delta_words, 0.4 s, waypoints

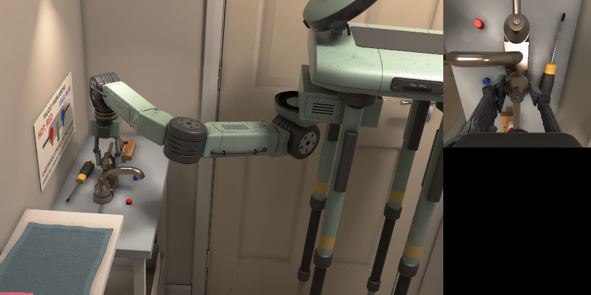R -289 882 1450, 0 100 0, -100 0 2, 44. Camera 954, 3 49 87, 100 -6 0

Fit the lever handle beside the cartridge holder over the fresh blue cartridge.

R down 8 near 1 tipaway 0 close 11
